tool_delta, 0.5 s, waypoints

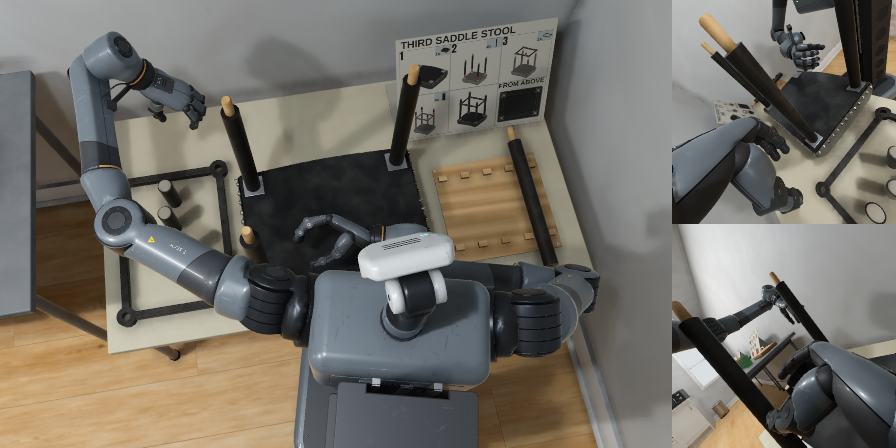R -63 1264 406, -84 17 -51, -54 -15 83, 45, tips 16 16 124, 26 77 125, 6 77 125, -15 77 122. L -351 1202 687, -11 99 1, -99 -11 8, 51, tips 17 -13 124, 27 -80 125, 6 -81 125, -16 -81 121. Base. Camera 1550, 0 94 34, 100 0 0

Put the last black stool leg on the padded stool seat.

R417454346522456469503t500499500i500501500m500501500r500502500 L500500500500500500501t500500500i501500500m500500500r500500500 B500500500
